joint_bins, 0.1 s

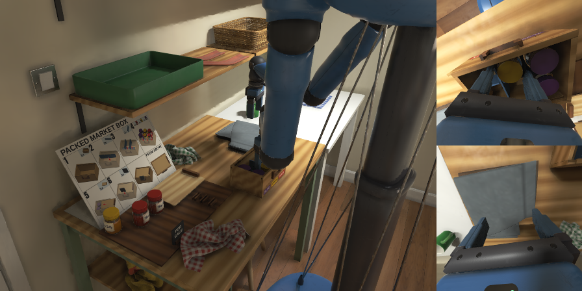R joints 7 26 78 0 -103 -26, 584 -281 177, 0 0 -100, -33 94 0, 94. L joints -48 7 87 0 -94 30, 346 -82 83, 0 0 -100, 31 95 0, 63. Torso joints 792. Base. Camera -367 870 815, 63 -61 -48, -69 -72 0

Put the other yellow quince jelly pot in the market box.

128 128 128 128 128 128 255 128 128 128 128 128 128 173 128 128 128 128
